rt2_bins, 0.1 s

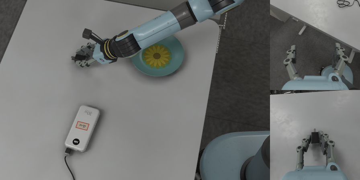R 474 -603 22, 52 -54 -67, -72 -70 0, 24. L 480 246 144, 65 -16 -74, -28 -96 -4, 104. Camera 744 179 1331, -25 -39 -89, -85 53 0

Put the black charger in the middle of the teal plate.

0 128 128 134 128 128 128 254 128 128 128 128 128 128 0
